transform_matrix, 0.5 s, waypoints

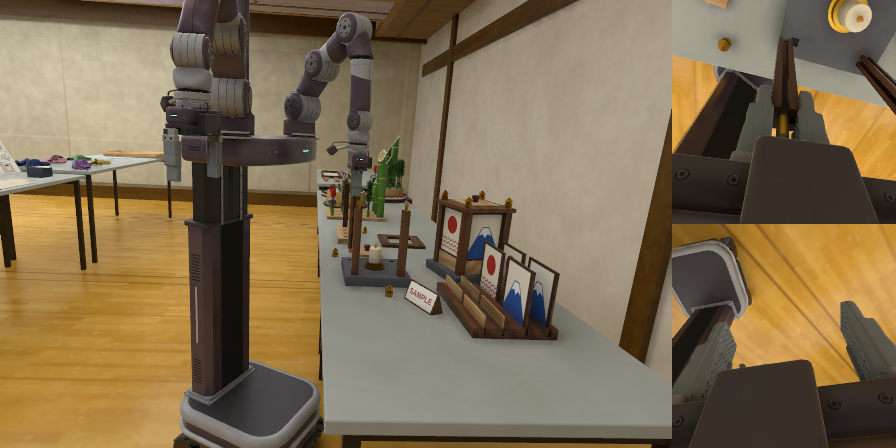R 239 -501 349, 0 0 -100, 0 -100 0, 94. L 316 116 255, 0 0 -100, 56 -83 0, 21. Base. Camera 852 -1106 443, -43 88 -22, 89 45 5
right matrix: 1.000 0.000 -0.002 0.239 0.000 -1.000 0.001 -0.501 -0.002 -0.001 -1.000 0.349; gripper: 0.094
left matrix: 0.831 0.556 0.000 0.316 0.556 -0.831 0.004 0.116 0.002 -0.003 -1.000 0.255; gripper: 0.021
base: 0.000 0.000 0.000

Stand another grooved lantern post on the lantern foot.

right matrix: 1.000 0.000 -0.002 0.239 0.000 -1.000 0.001 -0.500 -0.002 -0.001 -1.000 0.349
left matrix: 0.868 0.497 0.008 0.319 0.497 -0.868 -0.003 0.100 0.005 0.007 -1.000 0.253; gripper: 0.000
